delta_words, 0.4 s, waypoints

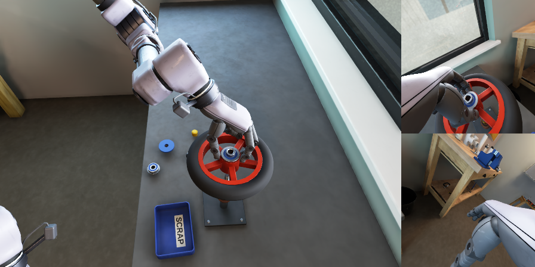R -322 654 66, 0 100 0, 34 0 -94, 96, tips 15 -12 123, 26 105 124, 5 106 125, -16 106 122, -40 102 103. L 58 479 333, -1 97 -26, -100 0 6, 38, tips 16 -20 124, 23 -73 125, 5 -73 126, -12 -43 56, -28 -40 51. Base. Camera 735, -1 77 63, 100 1 0

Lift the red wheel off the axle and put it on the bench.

R right 0 L right 44 down 37 away 134 ccw 15 close 15t506454480i498525492m500525489r500500500l500500500 B500500500
